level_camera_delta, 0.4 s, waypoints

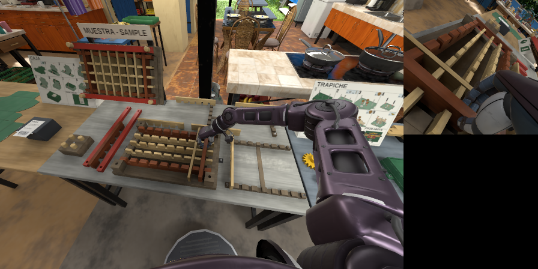R 16 527 378, 0 100 -5, -99 1 14, 11, tips 13 28 104, 20 52 105, 5 52 105, -9 35 47, -18 35 42. Base. Camera 606, 0 76 64, 100 0 0

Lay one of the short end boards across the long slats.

R500508498501500500489t502515495i499494498m499493497r501499501l500500500 B500500500
